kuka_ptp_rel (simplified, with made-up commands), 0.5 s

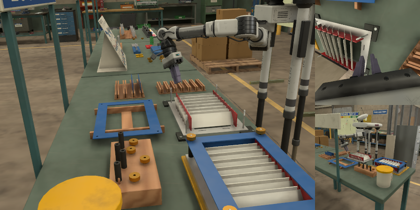R joints -60 108 96 96 87 105 -56, 721 199 101, -18 41 -89, 35 -82 -45, 18. Torso joints 688. Base. Camera 960 1506 488, -10 -93 -36, -99 12 -3

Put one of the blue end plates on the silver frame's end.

PTP_REL {A1 10.81, A2 -2.09, A3 0.68, A4 -15.24, A5 -7.42, A6 -0.61, A7 -15.04}
